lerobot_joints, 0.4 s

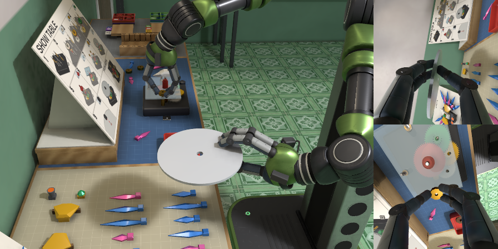R joints -26 3 78 -32 -54 -125, 498 -71 80, -1 0 -100, -96 29 1, 14, tips 0 -17 144, 12 14 146, -12 15 146. L joints 67 -13 77 61 -80 -115, 384 335 177, 88 -45 17, 15 -8 -99, 0, tips 0 9 144, 12 -7 146, -12 -6 145. Torso joints 825. Base. Camera 528 928 625, -9 -83 -56, -100 9 2
{"right_j1.pos": -25.8, "right_j2.pos": 3.0, "right_j3.pos": 78.1, "right_j4.pos": -32.0, "right_j5.pos": -54.3, "right_j6.pos": -124.6, "right_grip.pos": 11, "right_thumb_x.pos": 0.0, "right_thumb_y.pos": -16.6, "right_thumb_z.pos": 144.4, "right_index_x.pos": 11.5, "right_index_y.pos": 13.6, "right_index_z.pos": 145.7, "right_middle_x.pos": -11.5, "right_middle_y.pos": 14.9, "right_middle_z.pos": 145.7, "left_j1.pos": 66.5, "left_j2.pos": -13.2, "left_j3.pos": 77.0, "left_j4.pos": 61.3, "left_j5.pos": -80.3, "left_j6.pos": -114.7, "left_grip.pos": 0, "left_thumb_x.pos": 0.0, "left_thumb_y.pos": 8.7, "left_thumb_z.pos": 143.8, "left_index_x.pos": 11.5, "left_index_y.pos": -7.2, "left_index_z.pos": 145.6, "left_middle_x.pos": -11.5, "left_middle_y.pos": -6.4, "left_middle_z.pos": 145.5, "t1.pos": 825.4, "forward.pos": 0.0, "left.pos": 0.0, "turn_left.pos": 0.0}

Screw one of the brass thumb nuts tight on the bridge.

{"right_j1.pos": -28.6, "right_j2.pos": 14.2, "right_j3.pos": 63.7, "right_j4.pos": -38.3, "right_j5.pos": -89.9, "right_j6.pos": -70.7, "right_grip.pos": 0, "right_thumb_x.pos": 0.0, "right_thumb_y.pos": 5.1, "right_thumb_z.pos": 134.3, "right_index_x.pos": 11.5, "right_index_y.pos": -1.6, "right_index_z.pos": 139.3, "right_middle_x.pos": -11.5, "right_middle_y.pos": -0.5, "right_middle_z.pos": 139.3, "left_j1.pos": 66.5, "left_j2.pos": -13.2, "left_j3.pos": 76.9, "left_j4.pos": 61.3, "left_j5.pos": -80.3, "left_j6.pos": -114.8, "left_grip.pos": 0, "left_thumb_x.pos": 0.0, "left_thumb_y.pos": -16.4, "left_thumb_z.pos": 129.7, "left_index_x.pos": 11.5, "left_index_y.pos": 19.8, "left_index_z.pos": 128.6, "left_middle_x.pos": -11.5, "left_middle_y.pos": 15.7, "left_middle_z.pos": 132.5, "t1.pos": 825.4, "forward.pos": 0.1, "left.pos": -0.1, "turn_left.pos": 0.0}
